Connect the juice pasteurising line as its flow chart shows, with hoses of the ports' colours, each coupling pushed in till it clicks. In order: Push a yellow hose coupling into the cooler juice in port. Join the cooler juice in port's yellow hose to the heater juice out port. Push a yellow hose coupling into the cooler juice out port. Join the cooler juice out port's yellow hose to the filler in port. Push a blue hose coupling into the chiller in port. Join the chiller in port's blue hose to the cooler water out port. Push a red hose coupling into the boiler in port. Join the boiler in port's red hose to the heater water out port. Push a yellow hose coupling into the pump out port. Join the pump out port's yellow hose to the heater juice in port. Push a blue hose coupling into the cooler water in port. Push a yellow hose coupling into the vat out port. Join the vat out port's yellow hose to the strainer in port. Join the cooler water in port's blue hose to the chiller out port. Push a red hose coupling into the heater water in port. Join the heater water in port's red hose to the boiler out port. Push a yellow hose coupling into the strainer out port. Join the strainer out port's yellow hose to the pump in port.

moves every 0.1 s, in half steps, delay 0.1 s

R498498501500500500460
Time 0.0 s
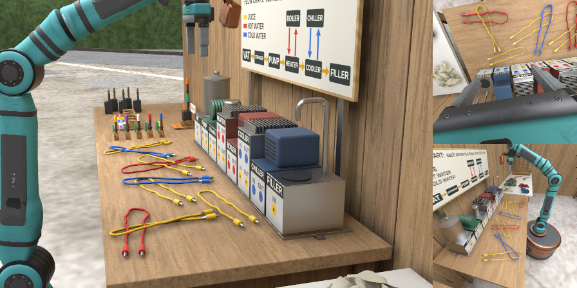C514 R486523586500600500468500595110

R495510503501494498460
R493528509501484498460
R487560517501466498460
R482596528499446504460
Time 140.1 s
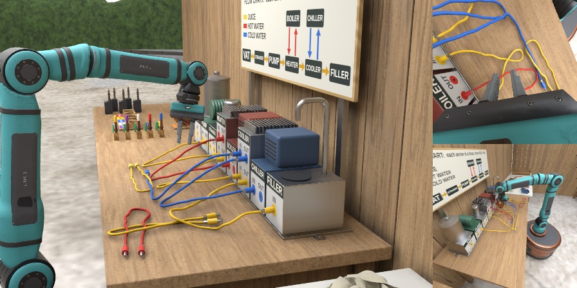C514 R467600648483595472403489524025

R408500562497640495500
R409502560497640497500
R411506560496640499500
R411512560496640499500
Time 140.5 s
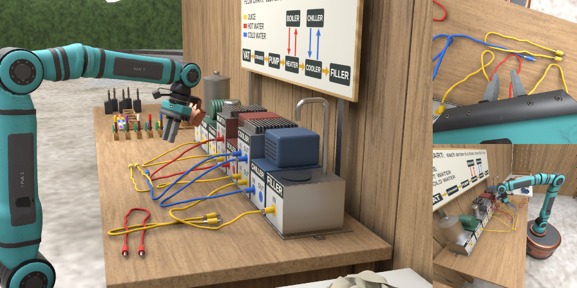C514 R453601658471595490449493586025

R411516560496640499500
R413524559496638501500
R414530557496634501500
R418540556497632503500
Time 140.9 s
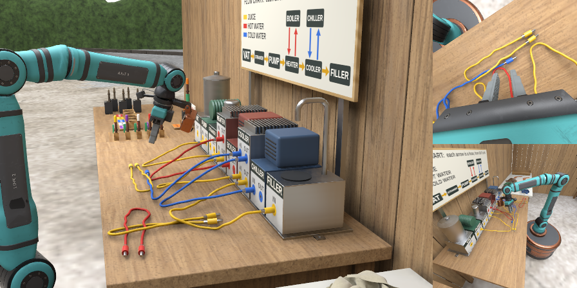C514 R439604669472595511524496597025

R418550554497628503500
R421564551499624504500
R426572548499614504500
R442568538499592504500
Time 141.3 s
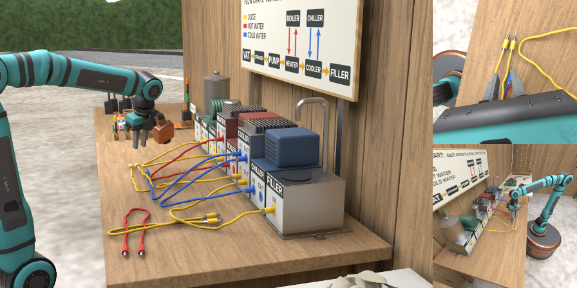C514 R426613678484595525582499557025

R459556526499566504500
R477534514501538502500
R488516505
hold
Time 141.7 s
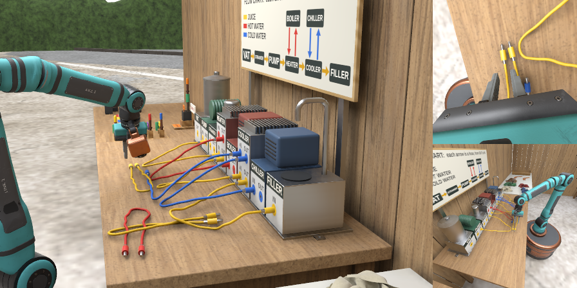C514 R419622682492595529597500524025

hold
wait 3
R501498498
R502498499
hold
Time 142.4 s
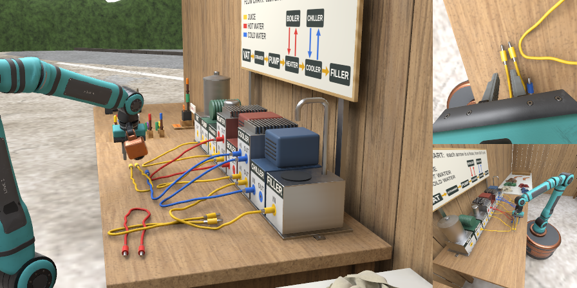C514 R419622682493595530597500523025

hold
hold
R498500501498500499493
R498516508
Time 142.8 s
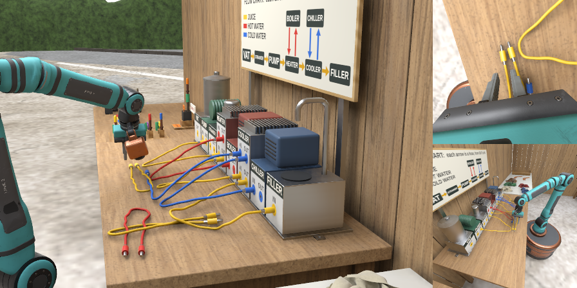C514 R419622682493595530597500523019

R496532515498502499500
R495548519499502498500
R495552519499502498500
R496548515
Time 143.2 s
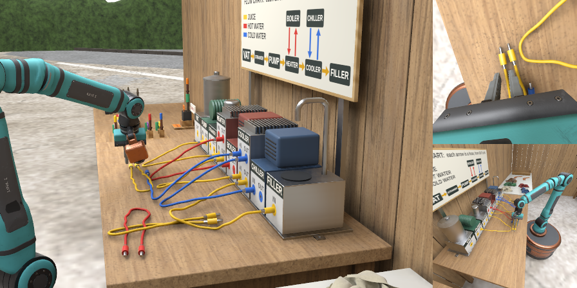C514 R419629685494596529598500522018

R497536512
R498520506
R498508501
hold
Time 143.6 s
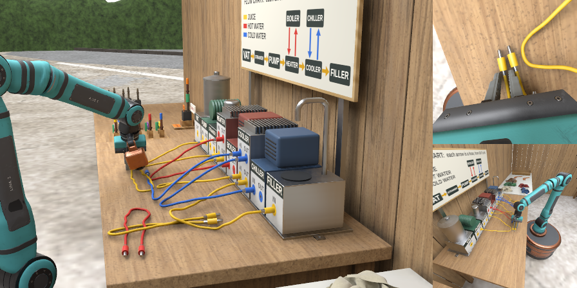C514 R419634687494596528598500522018

hold
hold
R499498498500500500482
hold
hold
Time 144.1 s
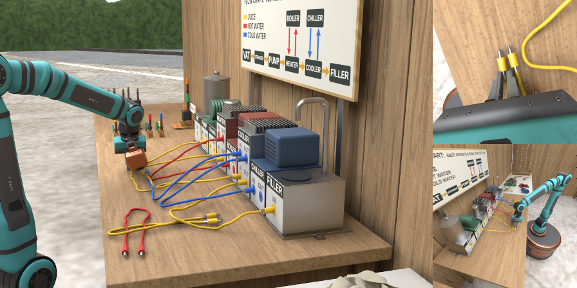C514 R419634687494596528598500522008

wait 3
R500488500
R501476502500496500500
R506464514500482500500
R515460529500464500500
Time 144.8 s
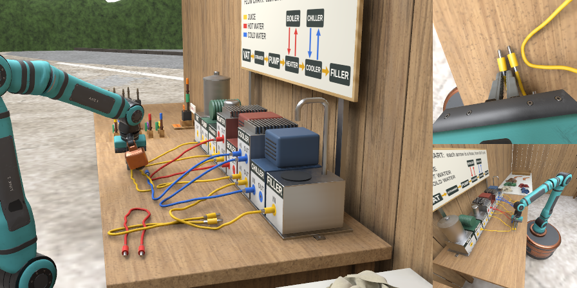C514 R419632687494596528597500523008

R527466551500438500500
R536478566500418500500
R540488580502406501500
R542494587502400501500
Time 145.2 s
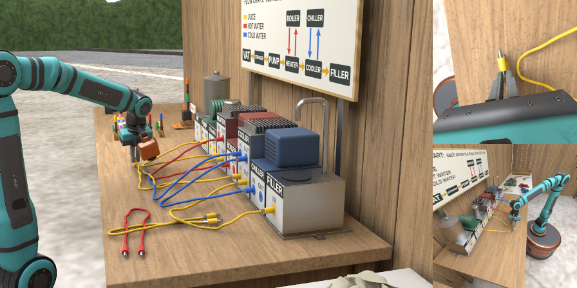C514 R422627694486596525587500549008

R539494590501396502500
R536496593501396502500
R534494595501396502500
R532496594502396501500
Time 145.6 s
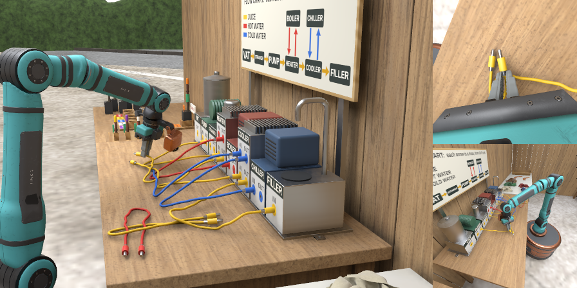C514 R430627710473596511539500592008

R530494593502394501500
R526494594502394501500
R520486591500394500500
R513476587500396500500
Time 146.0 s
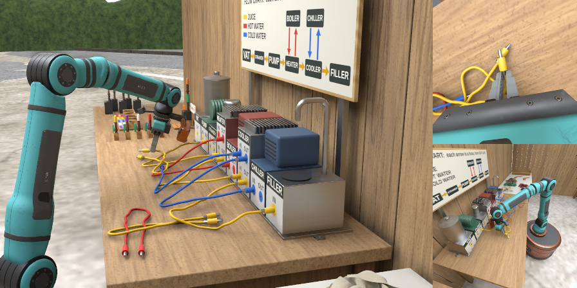C514 R435626726471596494481500598008

R503456578500396500500
R494438567499396502500
R484416558499396502500
R478404550499394502500
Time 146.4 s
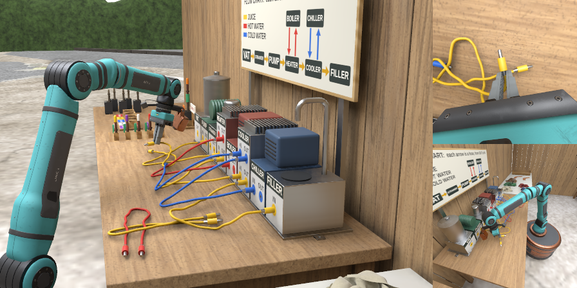C514 R436619739479595479429500570008

R473394544500394500500
R470392539500394500500
R469390537500396500500
R470392533500396500500
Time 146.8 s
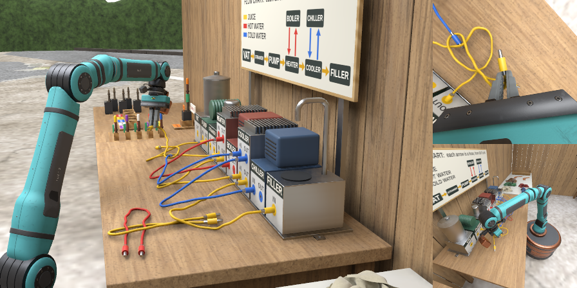C514 R432603747495595470402500518008

R474402532500396500500
R482420534500394500500
R497458539500394500500
R513496543500394500500
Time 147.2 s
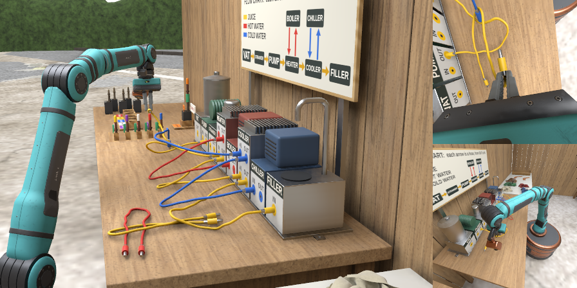C514 R428589752510595471406500467008

R532536550500396500500
R545566554500396500500
R557586555502394501500
R562594555502394501500
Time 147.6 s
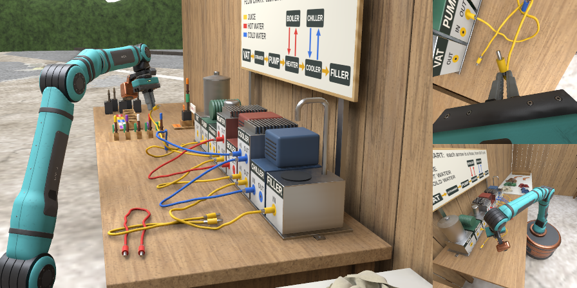C514 R432593760524595481440499420008

R566594554502396499500
R568594554502400499500
R573590550502414499500
R577582542502434501500
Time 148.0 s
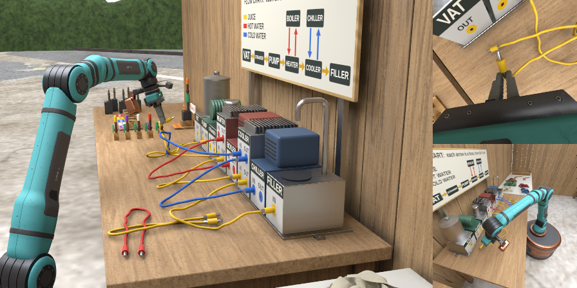C514 R444611770531595500501499400008

R578564532502458501500
R574546525
R557528518
R541514509502498499500
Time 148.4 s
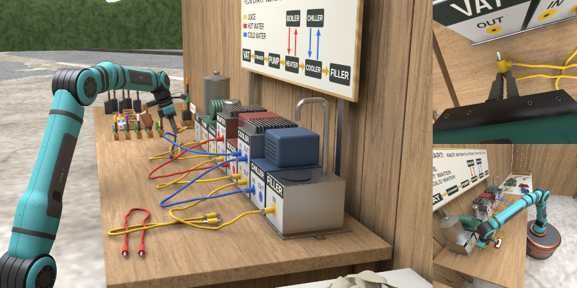C514 R457622776529595507525499403008

hold
R508500500
hold
hold
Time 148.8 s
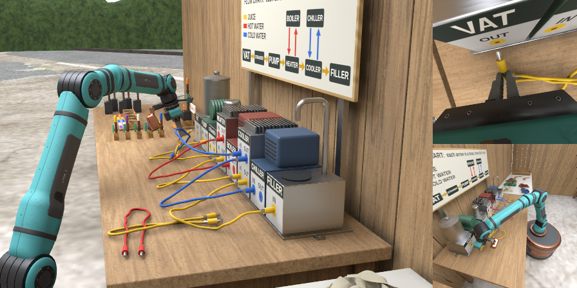C514 R461623776530595508526500403008

hold
hold
hold
hold
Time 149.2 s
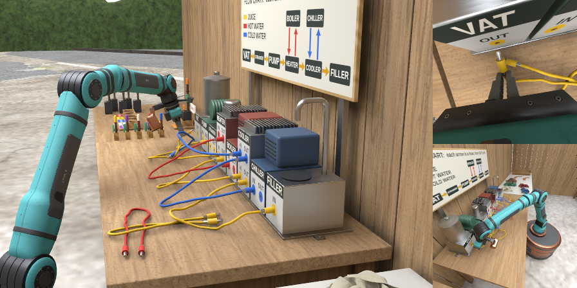C514 R461623776530595508526500403008

hold
hold
hold
hold
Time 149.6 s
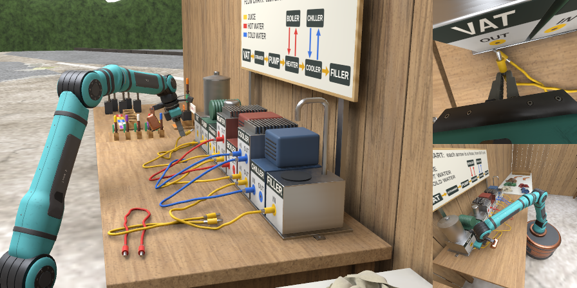C514 R461623777530595508526500403008

hold
hold
hold
hold
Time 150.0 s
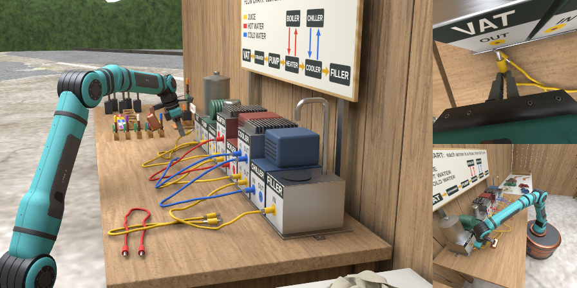C514 R461623777530595508526500403008

hold
hold
hold
hold
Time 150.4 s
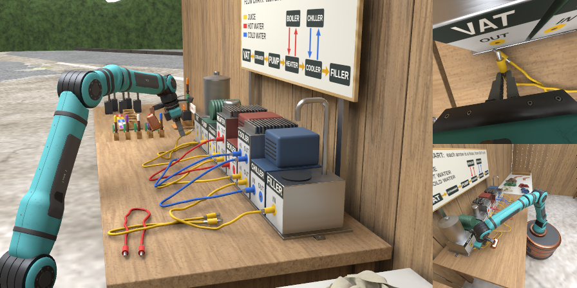C514 R461623777530595508526500403008

R481496493500498500500
R463498483500494500500
R442502463502484501500
R431508443502474501500
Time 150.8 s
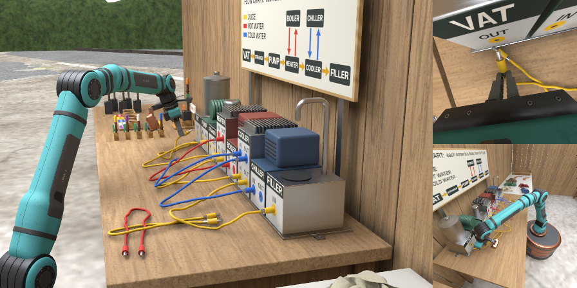C514 R459623776530595508527500404008

R427512426502462501500
R428516416500456500500
R435520420499456502500
R445524429499462502500
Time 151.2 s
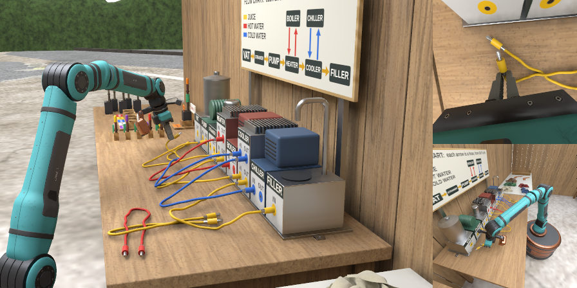C514 R448625766528595514544500410008

R463530452499474502500
R479534471
R491532487
R497528495
